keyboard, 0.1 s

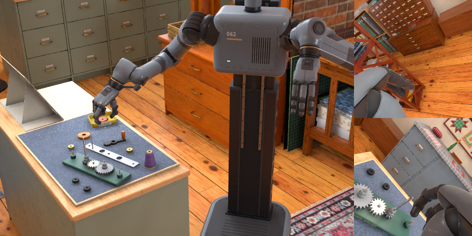R -319 908 1788, -13 99 8, -74 -4 -67, 32, tips 17 13 113, 27 80 116, 6 44 74, -13 40 66. L 352 656 1371, 1 100 0, 28 0 96, 96, tips 17 13 122, 29 -106 123, 6 -107 125, -18 -107 121. Base. Camera 1094, -1 45 89, 100 3 0

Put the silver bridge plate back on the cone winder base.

R> d1 f10 w1 x5
